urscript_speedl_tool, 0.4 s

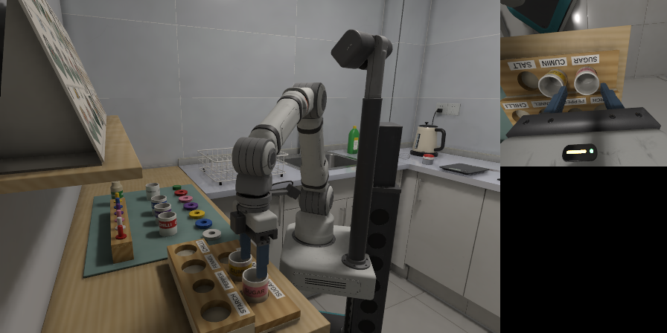R 8 338 536, 0 100 0, 44 0 -90, 64. Base. Camera 435, 0 24 97, 100 0 0

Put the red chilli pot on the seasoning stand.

speedl(in_tool([-0.055, -0.197, -0.048, 0.00, 0.00, 0.00]), a=5)
rq_move(92)
set_base([0.000, 0.000, 0.000])
